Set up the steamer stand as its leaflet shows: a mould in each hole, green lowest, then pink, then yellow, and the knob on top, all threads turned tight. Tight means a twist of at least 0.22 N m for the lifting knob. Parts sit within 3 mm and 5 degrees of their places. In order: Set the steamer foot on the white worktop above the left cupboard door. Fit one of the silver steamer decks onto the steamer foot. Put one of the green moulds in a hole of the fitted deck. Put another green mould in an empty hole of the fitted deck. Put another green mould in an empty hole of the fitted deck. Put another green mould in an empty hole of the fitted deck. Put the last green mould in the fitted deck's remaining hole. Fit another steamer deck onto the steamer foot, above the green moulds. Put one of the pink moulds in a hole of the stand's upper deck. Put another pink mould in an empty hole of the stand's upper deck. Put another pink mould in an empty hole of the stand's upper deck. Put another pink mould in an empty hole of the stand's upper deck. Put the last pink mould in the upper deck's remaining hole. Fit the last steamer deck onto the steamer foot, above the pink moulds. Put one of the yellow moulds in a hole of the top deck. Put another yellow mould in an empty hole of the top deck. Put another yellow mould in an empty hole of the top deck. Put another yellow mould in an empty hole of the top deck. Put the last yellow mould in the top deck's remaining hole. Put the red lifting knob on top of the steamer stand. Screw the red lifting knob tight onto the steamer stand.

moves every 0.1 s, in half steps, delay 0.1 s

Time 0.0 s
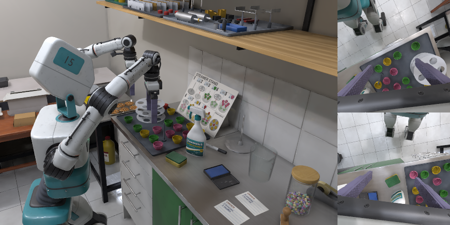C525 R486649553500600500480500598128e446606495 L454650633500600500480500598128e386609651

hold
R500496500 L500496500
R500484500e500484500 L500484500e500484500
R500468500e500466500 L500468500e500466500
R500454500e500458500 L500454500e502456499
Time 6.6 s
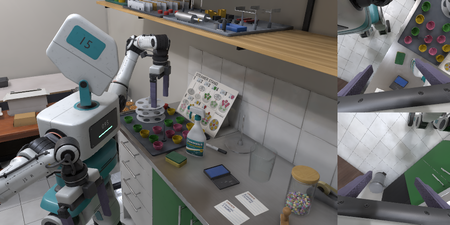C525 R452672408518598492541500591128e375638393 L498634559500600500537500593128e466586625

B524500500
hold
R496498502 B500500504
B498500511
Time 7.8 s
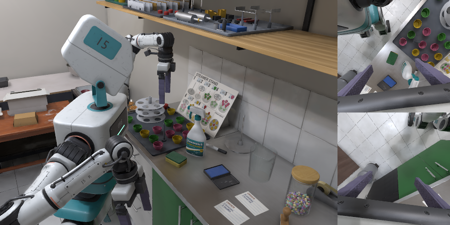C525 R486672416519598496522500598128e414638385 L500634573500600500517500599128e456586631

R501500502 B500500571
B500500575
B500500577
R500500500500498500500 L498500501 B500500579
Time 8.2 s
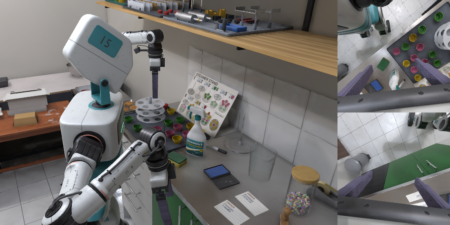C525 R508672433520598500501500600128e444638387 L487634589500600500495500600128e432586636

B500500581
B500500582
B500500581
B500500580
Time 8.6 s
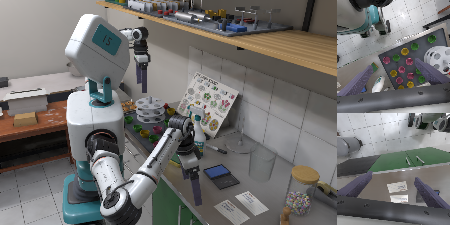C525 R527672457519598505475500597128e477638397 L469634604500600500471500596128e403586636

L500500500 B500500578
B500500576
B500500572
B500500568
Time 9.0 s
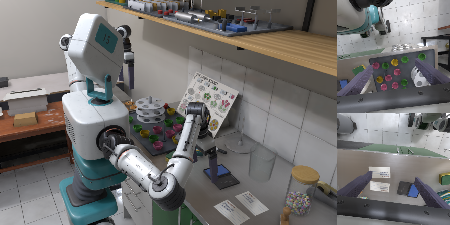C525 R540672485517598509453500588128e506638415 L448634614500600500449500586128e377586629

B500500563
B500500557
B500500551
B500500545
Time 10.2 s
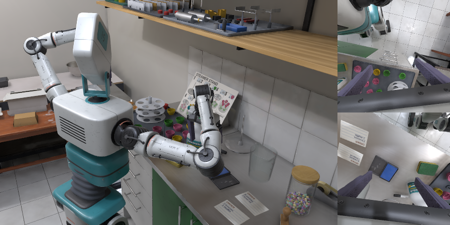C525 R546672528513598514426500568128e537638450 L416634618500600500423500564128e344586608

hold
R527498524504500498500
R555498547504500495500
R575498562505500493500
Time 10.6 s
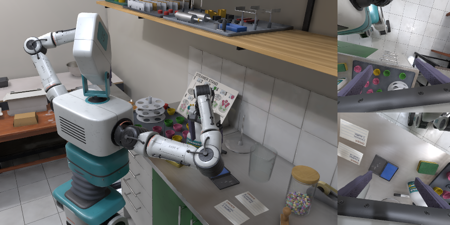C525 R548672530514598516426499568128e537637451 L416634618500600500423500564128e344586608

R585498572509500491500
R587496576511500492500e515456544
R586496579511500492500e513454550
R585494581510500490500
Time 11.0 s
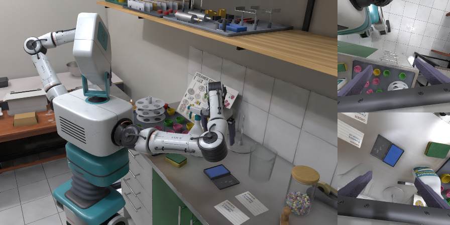C525 R565672545518596520426499567128e541627460 L416634618500600500423500564128e344586608

R580494584510500490460
R575496589510500490460
R573496592510500490460e511472576
R568494595510500490500e510476581
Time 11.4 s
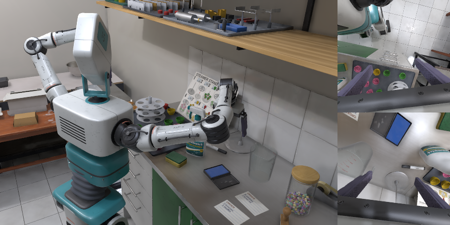C525 R583671563523593527426499567128e544620474 L416634618500600500423500564128e344586608

R562494598510500490500e507484585
R558494603510500490500e504492591
R553494601510500490500e500500593
R541496589509500491460e496506580
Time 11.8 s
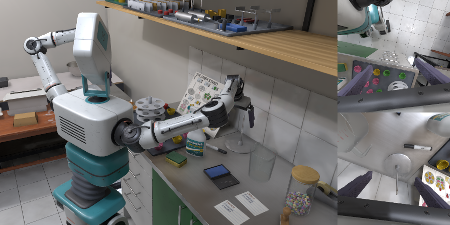C525 R597670584529590533426499567125e546616494 L416634618500600500423500564128e344585608

R531496570507502492460e494508565
R517496541506502494460e496504534
R506498515504500498479
hold
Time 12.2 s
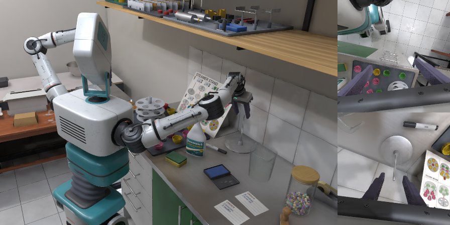C525 R604669599533587536426500568045e545617508 L416634618500600500423500564128e344586608

R500500500
R501504502
R507520508
R511538517
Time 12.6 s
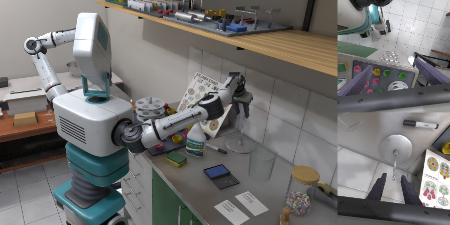C525 R604669599533587537426499568044e545617508 L416634618500600500423500564128e344586608

R516550521
R519550522
R517546518
R514538517
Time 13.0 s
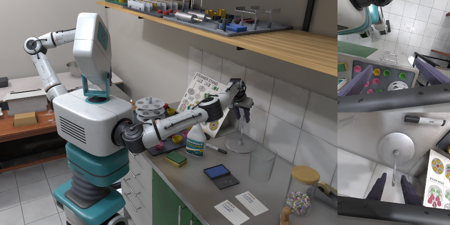C525 R607679603533587537426499568044e546622514 L416634618500600500423500564128e344586608

R507522510
R502506504
hold
R502500499499500498460
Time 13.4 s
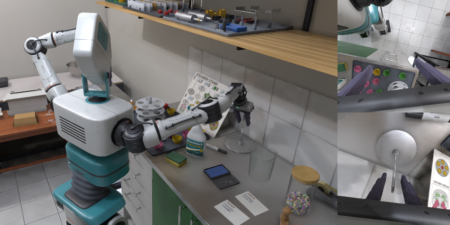C525 R609684605533587537426499568044e546626517 L416634618500600500423500564128e344586608

R500500500500500500460
R498500501500500500460
R500500500500500500466
hold
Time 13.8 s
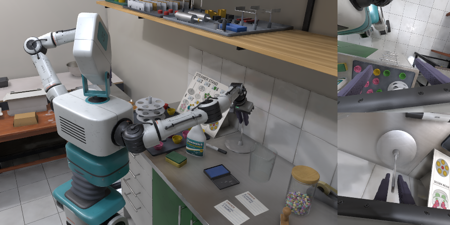C525 R609684605533587537426500568012e546625517 L416634618500600500423500564128e344586608

hold
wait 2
R499470494e496480493
R494442485
R482420467502494499500
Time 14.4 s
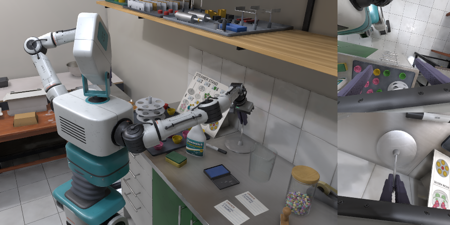C525 R609684605533587536426500567008e546625517 L417634618500600500423500564128e344586608

R465414448504490495500
R456444431504486498500
R453472426501484502500e505490400
R451486426501484502500e501500402
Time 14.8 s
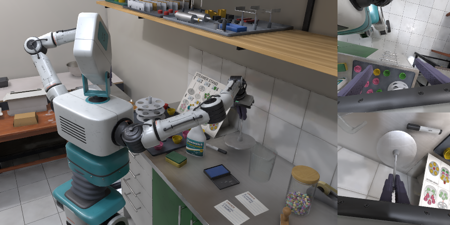C525 R603671594532587539422500563008e547618501 L417634618500600500423500564128e344585608

R449482427502484499500e498510403
R447480428502484499500e493516408
R445482428503482501500e489522413
R444484430503482501500e486530416
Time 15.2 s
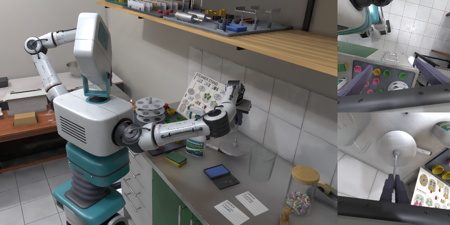C525 R593671578526587542415500553008e546621480 L417634618500600500423500564128e344586608

R443484433502482499500e484534424
R440484435502480499500e481542428
R436484437502480499500e479548432
R434486438502480499500e475544436
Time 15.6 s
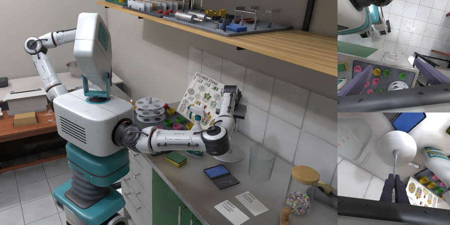C525 R581671563520587545408500540008e543629463 L417634618500600500423500564128e344586608

R434488440502478499500
R428490443503476501500
R427490444503476501500
R426490447502478499500
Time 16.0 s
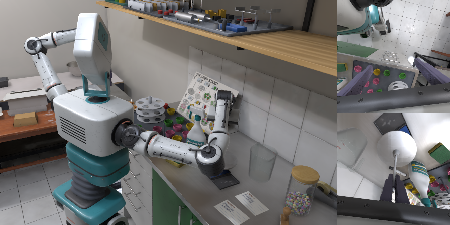C525 R566670550512587548403500525008e537640450 L417634618500600500423500564128e344586608

R423492451502476499500
R421494452503476501500
R420494450501476502500
R422494449500476500500e473556480
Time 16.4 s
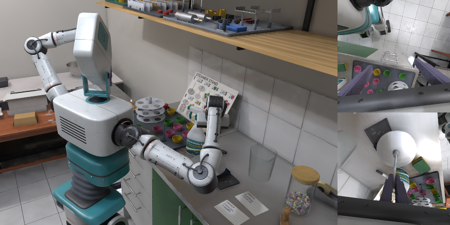C525 R550671538504587550400500508008e531651442 L417634618500600500423500564128e344586608

R424496452502476499500
R436508462503480501500
R452522469501484502500
R472534481500490500500e462528475
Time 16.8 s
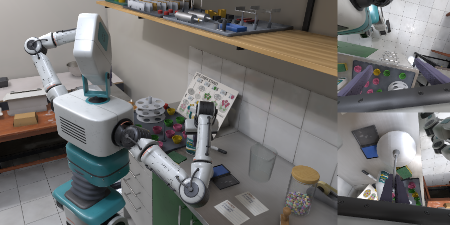C525 R534673529496587550400500492008e524662439 L417634618500600500423500564128e344586608

R486538492500496500500
R495532496
R497528499499500503536
R500514500
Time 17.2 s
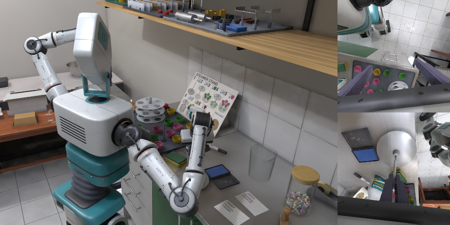C525 R531682526494586550401500487008e516668435 L417634618500600500423500564128e344586608

hold
hold
hold
hold
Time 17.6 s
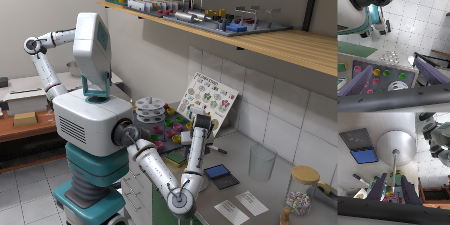C525 R531684526493586550401500487044e515668434 L416634618500600500423500564128e344586608

hold
hold
R501482488
R502460478
R503446469
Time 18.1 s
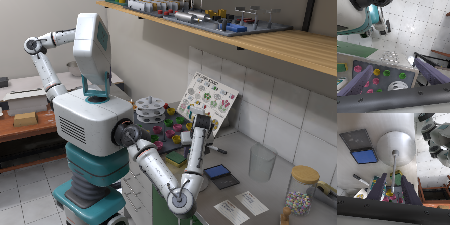C525 R531683525493586550401499487044e515668434 L416634618500600500423500564128e344586608

R504440466
R504446470e510472497
R504460478e501472490
R501480488e499482494
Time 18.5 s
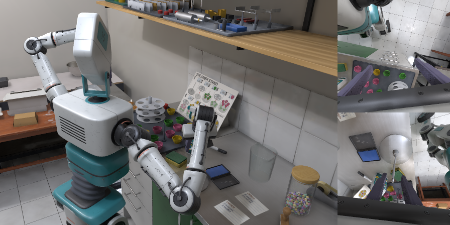C525 R532670518493586550401500487044e518664434 L416634618500600500423500563128e344586608

hold
hold
hold
B500500499
B500500494
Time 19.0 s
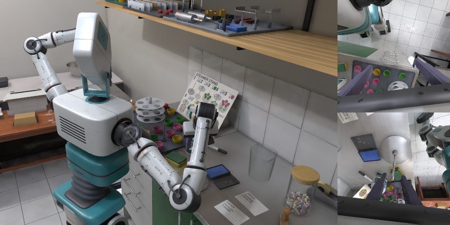C525 R532668517493587550401499487044e517662433 L416634618500600500423500564128e344585608

B500500484
B500500472
R501500497 B500500461
L502500499 B500500451
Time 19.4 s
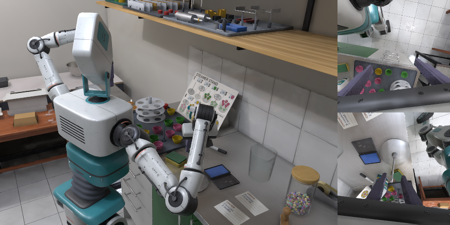C525 R531668512495587550400499492044e513662429 L421634618500600500426500567128e348585612

B500500442
B500500435
B500500430
R499500498 B500500426
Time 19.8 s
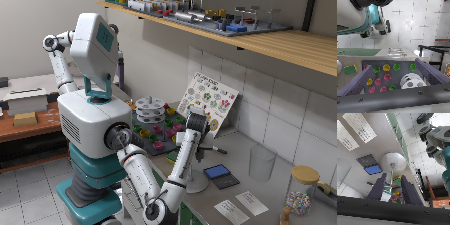C525 R527668492504586550400499509044e495662414 L437634616500600500438500579128e365585622

L502500499 B500500424
B500500423
B500500425
B500500428
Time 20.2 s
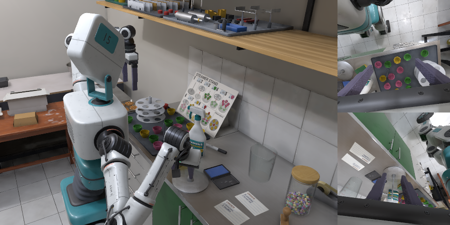C525 R517668468516586548405499532044e468663399 L458634609500600500458500591128e389585632

B500500433
B500500440
B500500448
R501500502 L499500503 B500500457
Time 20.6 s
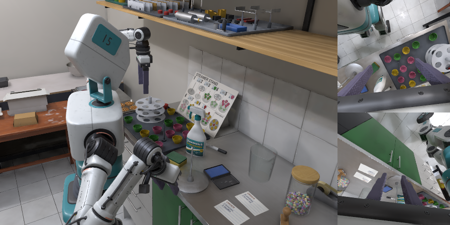C525 R504668449525586544414499551044e441663392 L475634599500600500478500598128e413585636

B500500468
B500500479
B500500491
R503500501 L498500501
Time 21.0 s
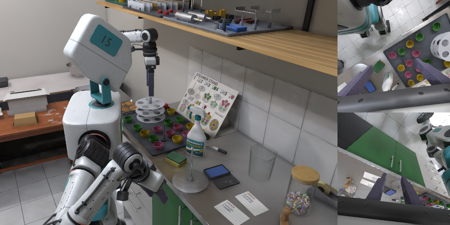C525 R495668441530586541420499560044e427662390 L483634593500600500488500599128e424585636

hold
hold
hold
hold
hold
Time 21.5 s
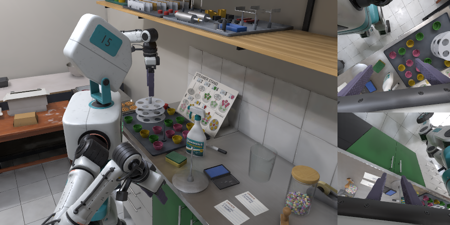C525 R496668440529587541420499560044e427662390 L483634593500600500489500599128e424585636

L499498503500498500500
L499498507499496498500
L499496510498494496500
L496494514498490496500
L496492518499488494500e475506504
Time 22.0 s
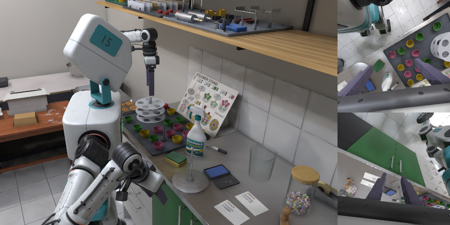C525 R496668440529587541420499560044e427662390 L483633595501600499486501599128e423586637

L495492521498486492500e471506505
L495492523496484493500e471510509
L494492526496482493500e469516510
L493492529495480491500e467518511
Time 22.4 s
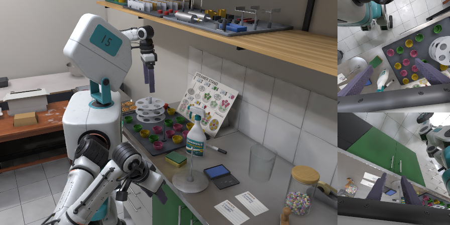C525 R496668440530586541420499560044e427662390 L482632599506600497475504597128e417588639

L491490530493478492500e464522513
L490492533493476490500e465526515
L489494533491476491500e463530516
L489494533490476490500e461532517
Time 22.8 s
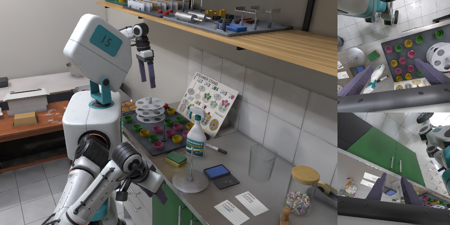C525 R496668440529586541420499560044e427662390 L480630606514599494460511591128e410594642

L489496533488476491500e463536516
L488498532488476491500e466540516
L488500532485474490500e469546519
L488504529484476491500e474548519
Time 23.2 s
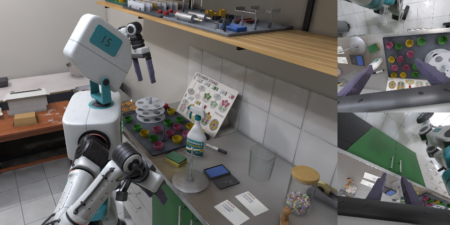C525 R496668440529586541420499560044e427662390 L477629613523596488445523580128e402602646

L491506525482478492500e478550519
L495508523483478493500
L497510520483478493500
L499510514481482494500
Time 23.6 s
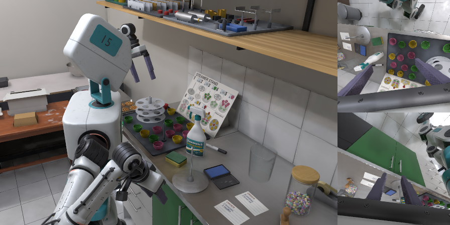C525 R496668440529586541420499560044e427662390 L475630619533592480434538565128e396614651

L503510510481484494500e501554518
L507512505482484496500e510552519
L510512501482486496500e517550518
L512508498483490498500e524548519
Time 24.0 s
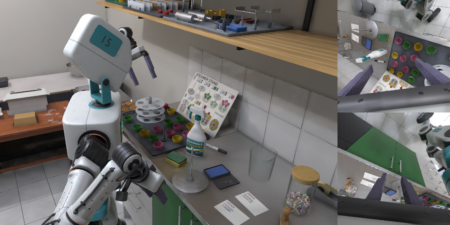C525 R496668440529586541420499560044e427662390 L476633621540587471429550549128e397626655

L516508491485492497500e529540516
L520506487486492499500e536538517
L520502482488494499500e541532517
L522500481491494500500e544522515
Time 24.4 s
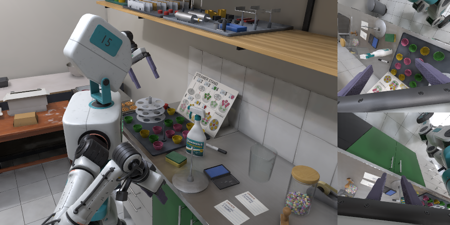C525 R496668440529586541420499560044e427662390 L480634619545582463427557537128e403636659

L522498477493496499500e546516514
L522494474494496501500e548510513
L521490472496496502500e548500508
L521490472500496500500
